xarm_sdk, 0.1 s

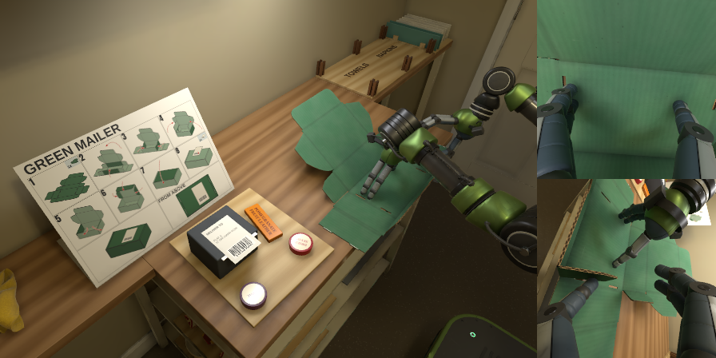R 539 -111 94, 54 66 -52, 54 20 82, 78, tips 0 -48 146, 12 46 147, -12 46 147. L 589 26 17, 14 2 -99, 2 -100 -1, 126, tips 0 75 146, 12 -74 147, -12 -75 147. Base. Camera 317 808 720, 49 -54 -68, -74 -68 1
right.set_servo_cartesian([539.0, -110.7, 94.1, 122.5, -14.7, 131.6])
right.set_gripper_position(524)
right.move_thumb(0.0, -48.5, 145.7)
right.move_index(11.5, 46.4, 146.9)
right.move_middle(-11.5, 46.4, 146.9)
left.set_servo_cartesian([588.9, 26.1, 16.9, -179.2, -7.9, 0.8])
left.set_gripper_position(850)
left.move_thumb(0.0, 74.9, 145.7)
left.move_index(11.5, -74.1, 146.5)
left.move_middle(-11.5, -74.9, 146.6)
base.move(0.0, 0.0, 0.0)

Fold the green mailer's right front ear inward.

right.set_servo_cartesian([532.8, -83.0, 94.8, 118.9, -12.3, 146.0])
right.set_gripper_position(509)
right.move_thumb(0.0, -46.3, 146.3)
right.move_index(11.5, 46.7, 146.9)
right.move_middle(-11.5, 46.7, 146.9)
left.set_servo_cartesian([587.3, 27.3, 3.6, -179.2, -7.9, 0.6])
left.move_thumb(0.0, 75.2, 145.9)
left.move_middle(-11.5, -67.9, 149.4)
base.move(0.1, 0.1, 0.0)
